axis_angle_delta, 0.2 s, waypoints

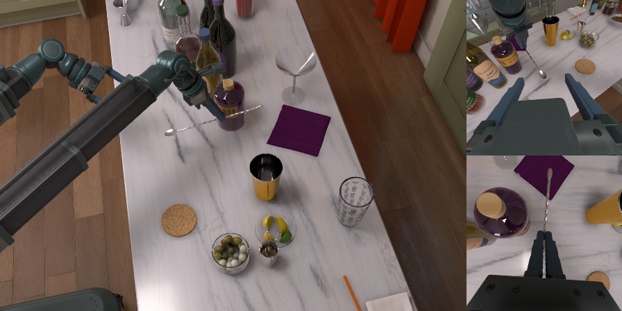R 780 319 137, 43 -9 -90, -3 -100 9, 4. L 546 356 217, 72 -41 -56, -49 -87 0, 80. Camera 691 -594 1343, 7 54 -84, 98 -20 -5

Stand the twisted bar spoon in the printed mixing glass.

right position: -0.1 -0.3 1.9; rotation: -0.42 -0.91 -0.05 9.2; gripper: 0.0
left position: 0.0 0.0 0.0; rotation: -0.39 -0.90 -0.19 0.1
